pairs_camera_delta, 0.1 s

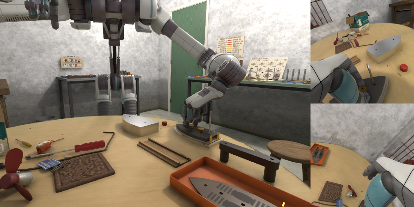R -309 -246 524, 0 98 21, 25 20 -95, 119, tips 21 -14 152, 30 130 154, 6 130 155. L 152 84 752, -11 90 42, 90 -9 43, 7, tips 23 -38 153, 23 -77 155, 9 -55 79. Base. Camera 291, 0 -98 -21

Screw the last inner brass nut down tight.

R: position x=-1 y=+0 z=+0 rotation rx=+0.1 ry=+0.0 rz=-0.1 index index_x=+0 index_y=+0 index_z=+0 middle middle_x=+0 middle_y=+0 middle_z=+0 | L: position x=-2 y=-1 z=-2 rotation rx=+0.5 ry=+28.9 rz=+6.1 grip=-7 thumb thumb_x=-2 thumb_y=-10 thumb_z=-2 index index_x=+1 index_y=+10 index_z=-3 middle middle_x=+0 middle_y=+0 middle_z=+0 | base forward=+0 left=+0 turn_left=+0.0
